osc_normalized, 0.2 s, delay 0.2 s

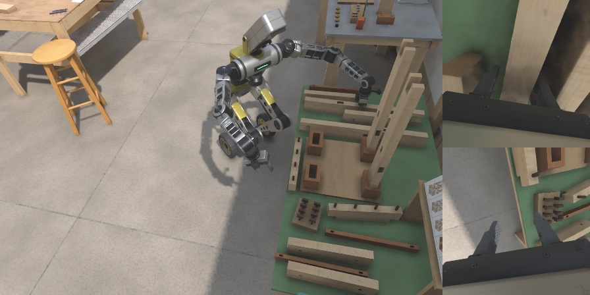R 623 -361 239, 21 35 -91, 65 65 40, 59. L 466 496 55, 0 0 -100, 66 -75 0, 59. Base. Camera 1371 -922 1459, -61 28 -74, 51 85 -10

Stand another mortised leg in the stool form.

[0.000, 0.000, 0.000, 0.000, 0.000, 0.000, -0.07, 0.002, -0.002, 0.018, 0.000, 0.000, 0.000, 0.99, 0.000, 0.000, 0.000]
